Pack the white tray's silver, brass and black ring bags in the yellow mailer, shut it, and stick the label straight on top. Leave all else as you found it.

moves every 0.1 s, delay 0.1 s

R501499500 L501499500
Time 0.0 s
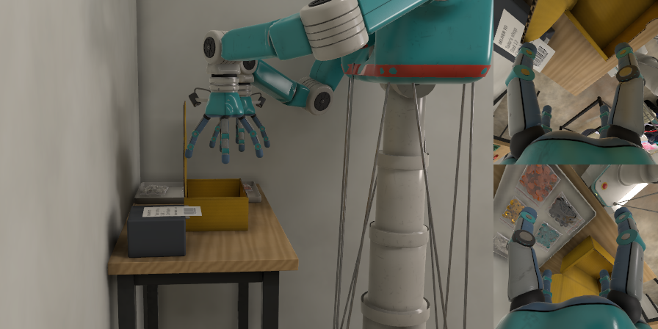C510 R498553634500600499507499400126t500427623i572500623m500572623r428500623e551523678 L492547549500600500493500600126t500573623i573500623m500427623r427500623e538485495

B496500500
B486500500
B473500500
B461500500
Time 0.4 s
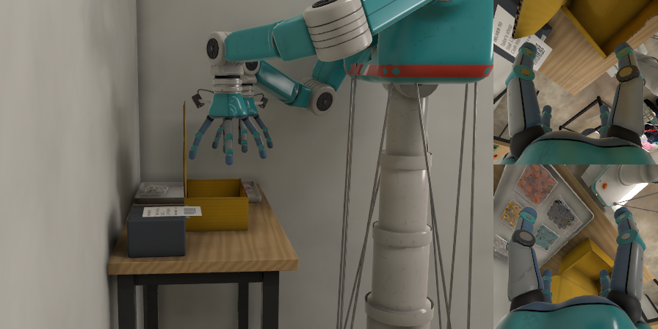C510 R500553634501600500507500400126t500427623i572500623m500572623r428500623e553523679 L493547549501600500493500600126t500573623i573500623m500427623r427500623e541485495

B451500500
B443500500
B439500500
B438500500
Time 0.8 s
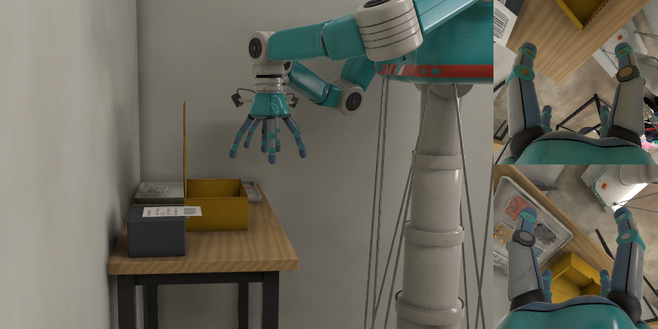C510 R524553636500600500507500400126t500427623i572500623m500572623r428500623e573524680 L518547551501600500493500600126t500573623i573500623m500427623r427500623e561485496

B442500501
B449500501
B459500501
B471500501
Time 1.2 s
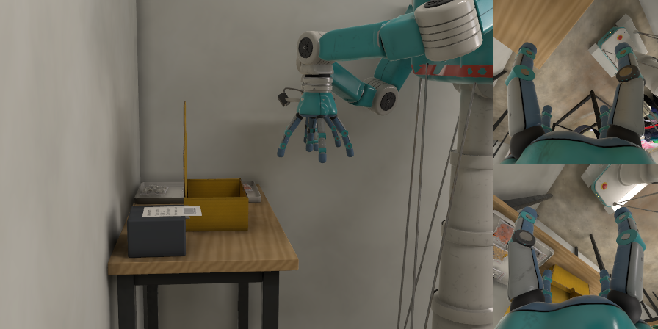C510 R548553638500600499507499400126t500427623i572500623m500572623r428500623e598524682 L541547553500600500493500600126t500573623i573500623m500427623r427500623e585485498

B485500501
B495500504
B499500514
B499500527
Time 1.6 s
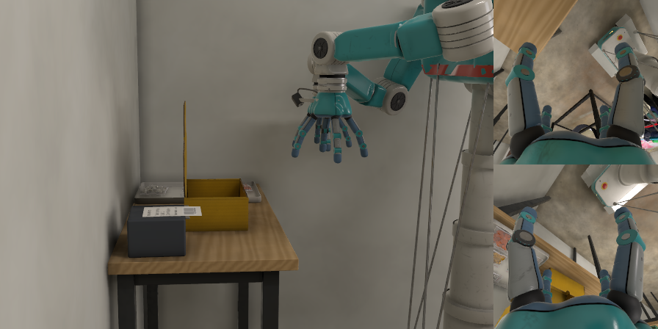C510 R553553638500600499508499400126t500427623i572500623m500572623r428500623e605524682 L547547553500600500493500600126t500573623i573500623m500427623r427500623e593485499

B499501539
R503497499 L503497499 B500502548
R499499499 L500499499 B500503559
B499504568
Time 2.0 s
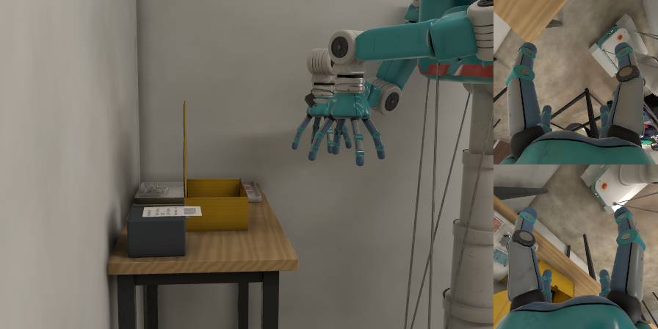C510 R552553629500600499517499402126t500427623i572500623m500572623r428500623e599523678 L554546544500600500483500599126t500573623i573500623m500427623r427500623e606485494

L501499500 B499506574
R502498500 B498508575
B498511576
L500499499 B498513579
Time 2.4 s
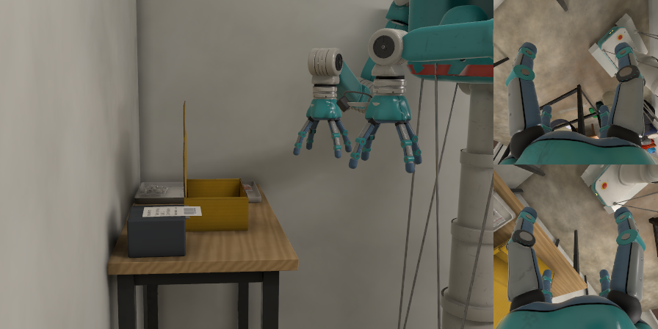C510 R550553607500600500539499408126t500427623i572500623m500572623r428500623e587523667 L572547525500600500461500592126t500573623i573500623m500427623r427500623e631485489

B499515576
B500518570
B501520564
B502522555
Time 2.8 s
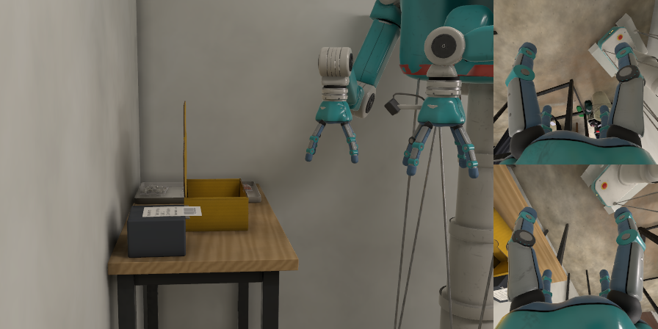C510 R554553590500600500556499417126t500427623i572500623m500572623r428500623e577523654 L591547513500600500444500583126t500573623i573500623m500427623r427500623e658485489

B502523543
L500499501 B502525526
R500499502 B502526515
hold
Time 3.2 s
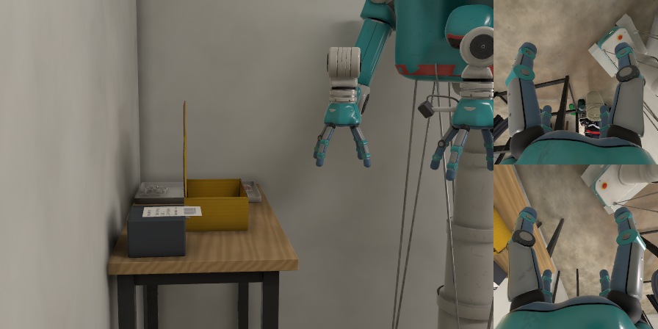C510 R557553577500600500566500425126t500427623i572500623m500572623r428500623e571523644 L603547506500600501434500575126t500573623i573500623m500427623r427500623e674485491

L501498501
hold
R500499501 L499499501
hold
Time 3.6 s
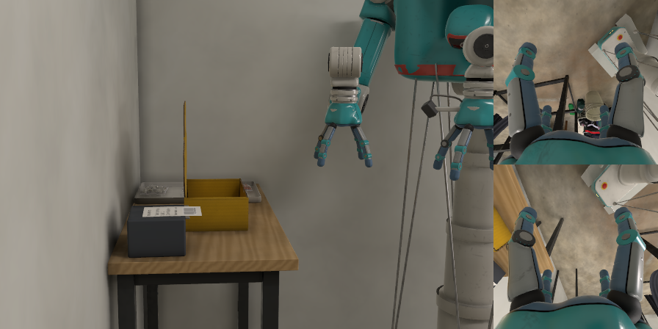C510 R557553576500600500567499426126t500427623i572500623m500572623r428500623e571523643 L605547506500600500433500574126t500573623i573500623m500427623r427500623e675485492

hold
L501498500
hold
hold
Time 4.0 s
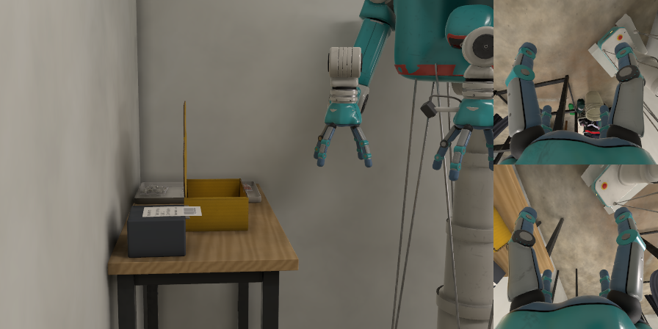C510 R557553576500600500567499426126t500427623i572500623m500572623r428500623e571523643 L604547505500600500433500574126t500573623i573500623m500427623r427500623e675485492

hold
B500500500
R499499503499501499500
R497499506498504498500
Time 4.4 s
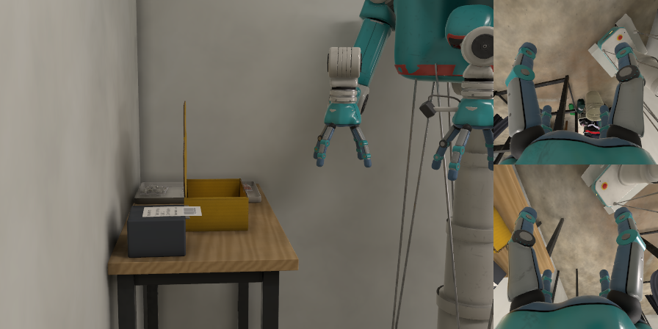C510 R557553577501600500567499426126t500427623i572500623m500572623r428500623e571523644 L604547506500600501433500574126t500573623i573500623m500427623r427500623e674485492

R492500511496508497500e509506510 L501499501
R488501516495511496500e514509513
R484503525494515495500e517511518
R479504534494519495500e519511523
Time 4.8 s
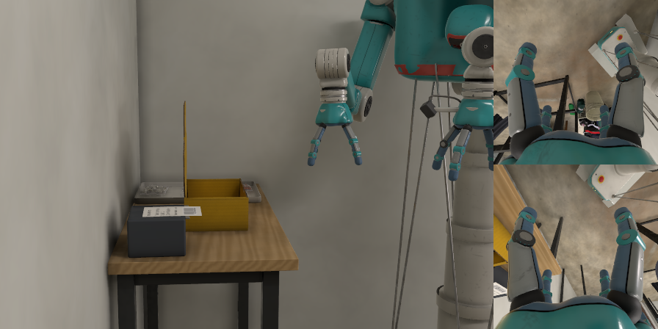C510 R553554582506600493556491418126t500427623i572500623m500572623r428500623e574526648 L604547506500600501433500574126t500573623i573500623m500427623r427500623e674485492

R476507544494522496500e522511526
R474509554495524497500e525511529
R474510565497526499500e528509530
R476510575500527500500e530507530
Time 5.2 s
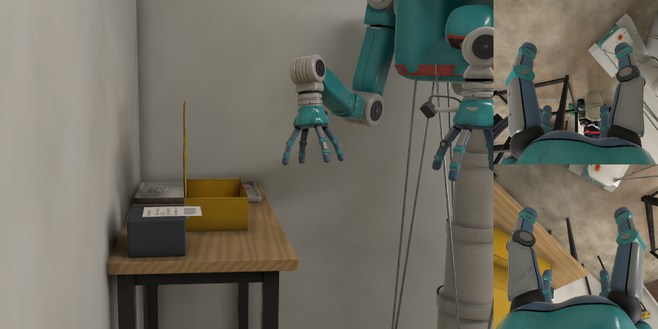C510 R543557598508598483530482406126t500427623i572500623m500572623r428500623e583531658 L604547506500600501433500574126t500573623i573500623m500427623r427500623e674485492

R481509581502526502500e530505530
R487507584504525503500e530503530
R493504583505524503500e529500527
R498501577506521503500e526498524
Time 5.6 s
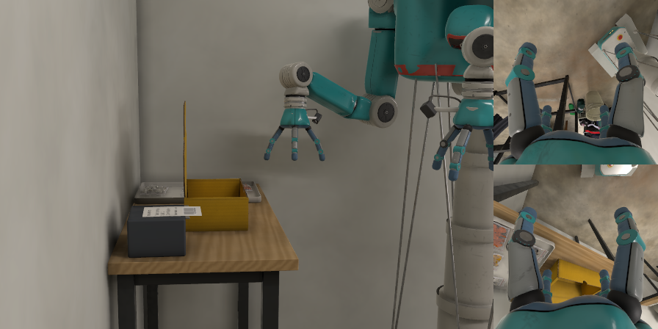C510 R534561637498599485488484402126t500427623i572500623m500572623r428500623e596533671 L604547506500600501433500574126t500573623i573500623m500427623r427500623e674485492

R502499568507518503500e523498520
R504497556507514503500e518498516
R504497540505509502500e514498511
R503497523503505502500
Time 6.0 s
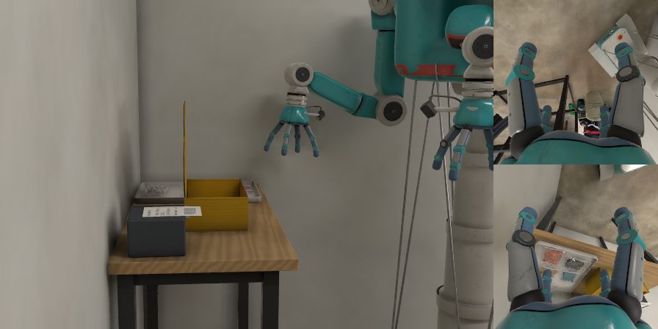C510 R534561662492599493466491406126t500427623i572500623m500572623r428500623e605532680 L604547506500600500433500574126t500573623i573500623m500427623r427500623e674485492

R502498509
R501499502501501500500
hold
hold
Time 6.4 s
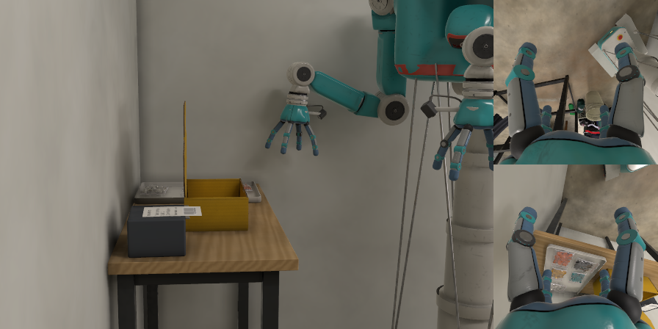C510 R535561668490599497462493408126t500427623i572500623m500572623r428500623e608531682 L604547506500600500433500574126t500573623i573500623m500427623r427500623e675485492

hold
R501499500
R501498500
hold
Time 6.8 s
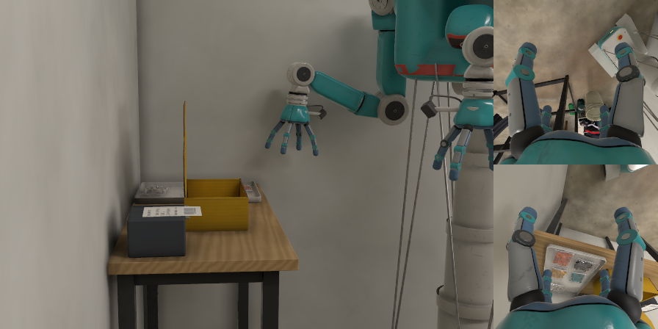C510 R535561668490599497462493408126t500427623i572500623m500572623r428500623e608531682 L604547506500600500433500574126t500573623i573500623m500427623r427500623e675485492

R501498501
hold
hold
hold
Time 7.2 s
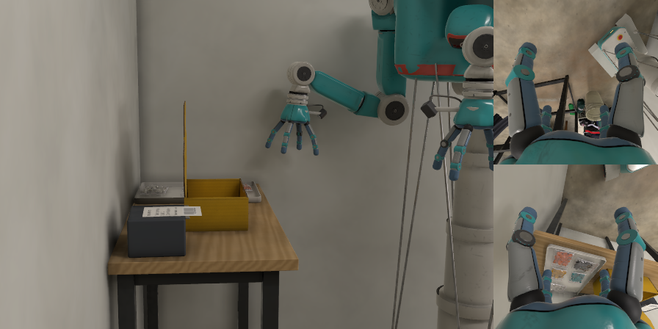C510 R535561668490599497462493408126t500427623i572500623m500572623r428500623e608531682 L604547506500600500433500574126t500573623i573500623m500427623r427500623e675485492

B507500497
B518500491
L497500498 B529499482
B540498472
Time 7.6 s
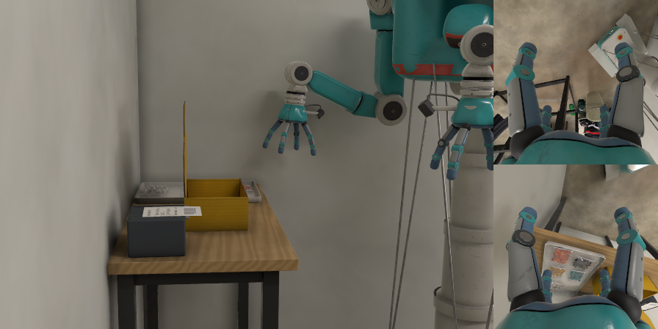C510 R532560665490599497462493408126t500427623i572500623m500572623r428500623e605531679 L601546502500600500433500574126t500573623i573500623m500427623r427500623e672485489

B550498465
B558497463
R500499500 L499500500 B563496461
B565495461
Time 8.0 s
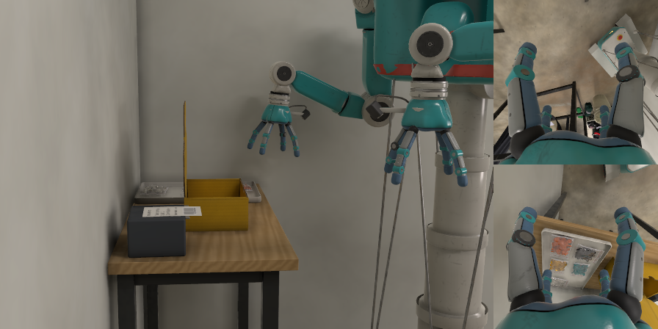C510 R522561661490599498455493411126t500427623i572500623m500572623r428500623e594531669 L578546494500600500439500579126t500573623i573500623m500427623r427500623e647485475

B564495465
B561494473
R500499500 B554494482
R500499500 L502498500 B545493490
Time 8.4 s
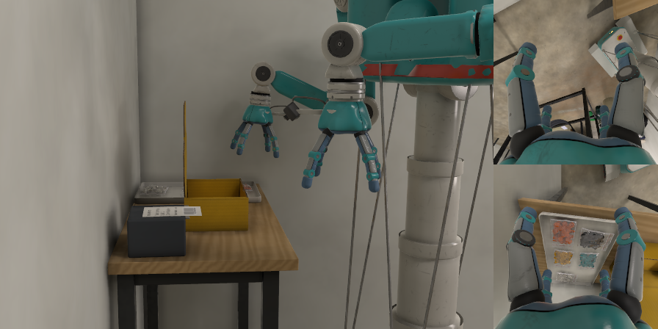C510 R507561658490599499443494418126t500427623i572500623m500572623r428500623e582531657 L539547485500600500450500587126t500573623i573500623m500427623r427500623e609485458

B535493499
B522492510
B509491517
R503498501
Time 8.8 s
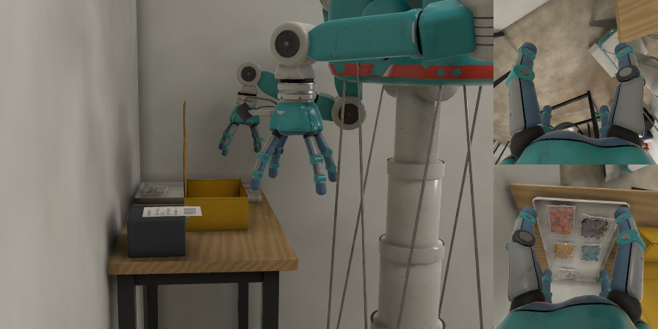C510 R498561656490600500439494421126t500427623i572500623m500572623r428500623e573531651 L523547481501600501454500589126t500573623i573500623m500427623r427500623e588484450

hold
hold
hold
hold
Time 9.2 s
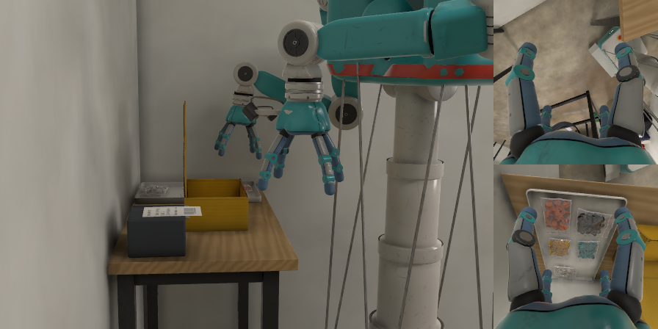C510 R496561653490599499441494419126t500427623i572500623m500572623r428500623e570531650 L525547479500600500452500588126t500573623i573500623m500427623r427500623e590485449

hold
hold
hold
hold
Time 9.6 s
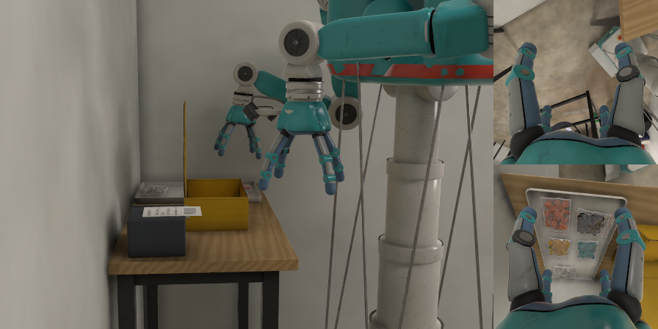C510 R496561653490599499441493419126t500427623i572500623m500572623r428500623e570531650 L526547479500600500452500588126t500573623i573500623m500427623r427500623e591485449

L500499501 B500500500
L500499505502500500500
L497500511505501501500
L497499519509502502500e499501501
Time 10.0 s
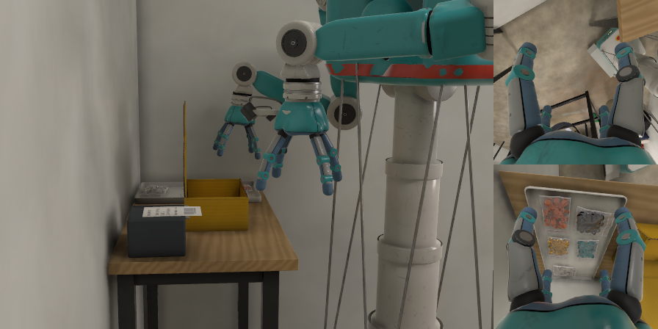C510 R495561653490599499442494419126t500427623i572500623m500572623r428500623e569531650 L524547480500600502452498588126t500573623i573500623m500427623r427500623e590485449

L496498529513503503500e497500502
L493497536516502504500e496502503
L490495543520502505500e496504504
L490490548523502505500e496505505
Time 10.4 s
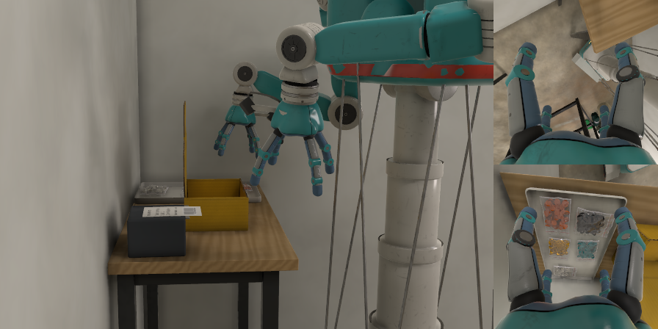C510 R496561653490599499442494419126t500427623i572500623m500572623r428500623e570531650 L522546494496597523456478587126t500573623i573500623m500427623r427500623e589485451

L489484553526501506500e495505506
L487479557528499507500e495505506
L484473558530497507500e494506507
L482465557532494507500e493506508
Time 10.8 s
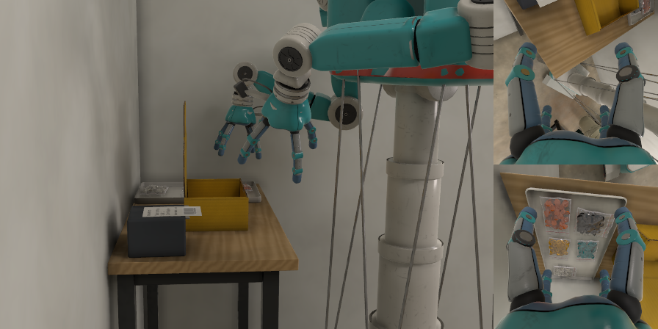C510 R496561653490599499442493419126t500427623i572500623m500572623r428500623e570531650 L517539518487581558459443571126t500573623i573500623m500427623r427500623e587487453

L479459553534491506500e493507509
L476455546534488505500e493506509
L473454538533485503500e493508510
L469454528532482501500e494508511
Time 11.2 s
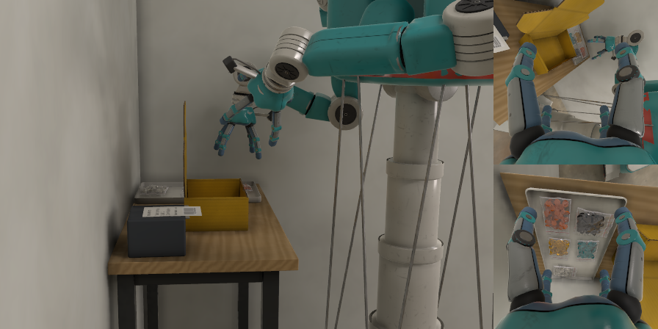C510 R496561653490599499442493419126t500427623i572500623m500572623r428500623e570531650 L508523538474548584458416535126t500573623i573500623m500427623r427500623e584489457

L466458518531478499500e494508511
L464465509529476495500e494508511
L464476501526474491500e493509512
L464486495522473488500e493508513
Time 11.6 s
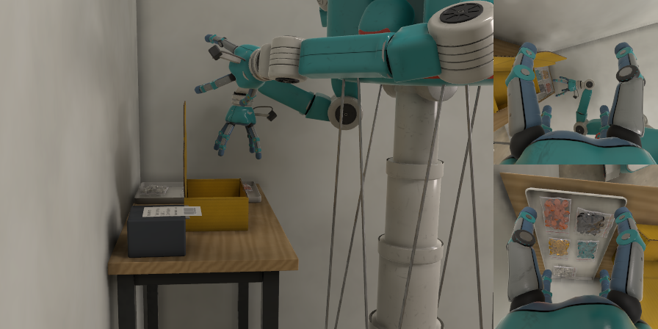C510 R496561653490599499442493419126t500427623i572500623m500572623r428500623e570531650 L493505547448510585454413482126t500573623i573500623m500427623r427500623e580492461

L467498491519474484500
L472510489516475480500e494507513
L479521490512476477500e494506512
L487530492508479475500e494505511
